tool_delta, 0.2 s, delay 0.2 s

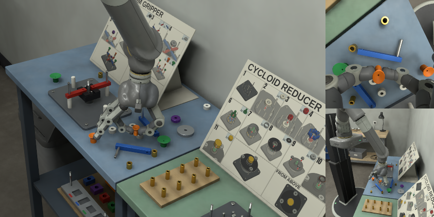R -35 906 1241, -5 100 -6, -100 -5 3, 9, tips 0 -20 157, 30 105 171, 0 12 159, -30 106 171. Camera 962, 3 55 83, 100 -5 0

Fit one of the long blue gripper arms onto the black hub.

R417539465498508495491t500505499i500493504m500493497r500491505
